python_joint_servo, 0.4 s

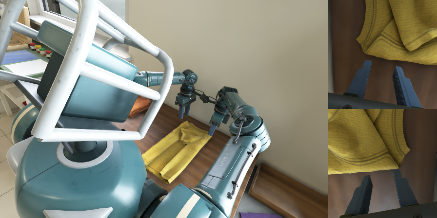R joints 106 5 -126 45 -51 77 113, 613 -83 65, 0 6 -100, 99 14 1, 35. L joints 96 8 -95 44 -80 89 119, 615 82 70, 1 -7 -100, -99 11 -2, 36. Torso joints 264. Base. Camera -99 -248 614, 70 45 -56, 60 -79 12
right.servo_j([1.857, 0.083, -2.190, 0.786, -0.887, 1.352, 1.967])
right.gripper.move(0.035)
left.servo_j([1.672, 0.146, -1.658, 0.769, -1.398, 1.546, 2.078])
left.gripper.move(0.036)
torso.move(0.264)
base.move(0.000, 0.000, 0.000)

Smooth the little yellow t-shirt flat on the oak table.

right.servo_j([1.790, 0.004, -2.194, 0.647, -0.867, 1.371, 2.055])
left.servo_j([1.637, 0.049, -1.668, 0.624, -1.404, 1.527, 2.151])
